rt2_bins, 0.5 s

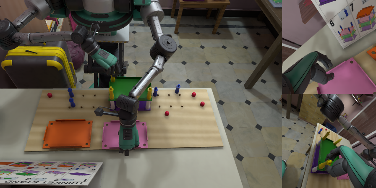R 377 70 158, 3 6 -100, 33 94 7, 7, tips 14 36 123, 24 59 125, 7 58 125, -10 43 56, -22 42 51. L 676 136 55, -25 -2 -97, -97 -5 25, 19, tips 15 -29 125, 24 -64 125, 6 -64 125, -10 -40 66, -21 -39 59. Camera 1029 158 862, -60 5 -80, 1 100 5

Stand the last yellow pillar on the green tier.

0 128 128 120 128 128 128 255 130 129 127 128 129 128 128 128 128 128 128 128 128 128 128 128 128 128 128 128 128 204 128 128 128 128 128 128 128 128 128 128 128 128 128 128 128
